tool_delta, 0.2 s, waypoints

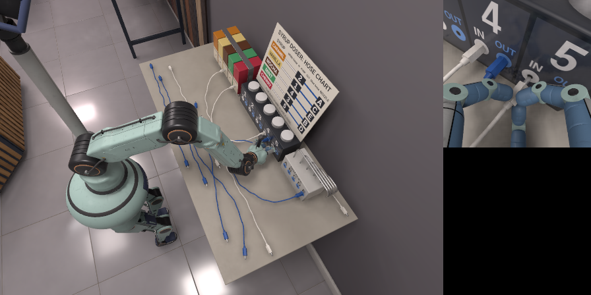R 208 1041 586, 56 55 62, 59 26 -76, 9, tips 0 -14 133, 6 4 129, -12 10 133. Base. Camera 1086, 0 87 49, 100 1 0

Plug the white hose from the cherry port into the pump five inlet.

R504500499496507500491t500509494i499498500m510490490 B500500500
